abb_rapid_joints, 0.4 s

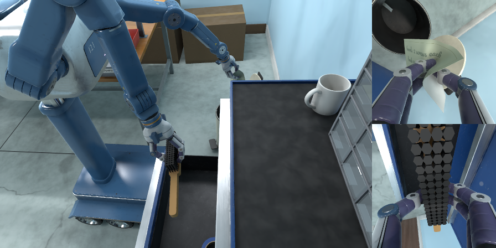R joints 142 -2 136 45 15 -49, 445 -270 855, 29 -21 -93, 96 12 26, 27, tips 0 -21 145, 12 22 146, -12 23 146. L joints 78 22 40 -157 11 14, 677 483 620, 44 17 -88, 48 79 39, 0, tips 0 2 144, 12 -4 148, -12 -3 146. Torso joints 694. Camera 612 -705 1510, -16 66 -74, 99 12 -10
T_ROB_R: MoveAbsJ [142.3,-2.4,135.7,45.3,15.5,-49.4], vmax, fine, tool0;
T_ROB_R: g_MoveTo 26.6;
T_ROB_R: Set_thumb [0.0,-21.2,144.9];
T_ROB_R: Set_index [11.5,22.1,146.3];
T_ROB_R: Set_middle [-11.5,22.9,146.2];
T_ROB_L: MoveAbsJ [77.8,21.8,39.5,-156.8,10.8,13.7], vmax, fine, tool0;
T_ROB_L: g_MoveTo 0.0;
T_ROB_L: Set_thumb [0.0,2.4,143.8];
T_ROB_L: Set_index [11.5,-4.2,147.6];
T_ROB_L: Set_middle [-11.5,-2.8,146.3];
Set_torso [694.5];

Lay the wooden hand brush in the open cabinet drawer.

T_ROB_R: MoveAbsJ [142.2,-2.2,135.5,45.2,15.5,-49.4], vmax, fine, tool0;
T_ROB_R: g_MoveTo 12.0;
T_ROB_R: Set_thumb [0.0,-5.4,139.4];
T_ROB_R: Set_index [11.5,8.5,141.6];
T_ROB_R: Set_middle [-11.5,12.0,143.2];
T_ROB_L: MoveAbsJ [76.9,21.7,37.8,-157.4,11.5,14.6], vmax, fine, tool0;
T_ROB_L: Set_thumb [0.0,-21.7,127.9];
T_ROB_L: Set_index [11.5,20.0,133.5];
T_ROB_L: Set_middle [-11.5,18.5,133.9];
Set_torso [653.2];
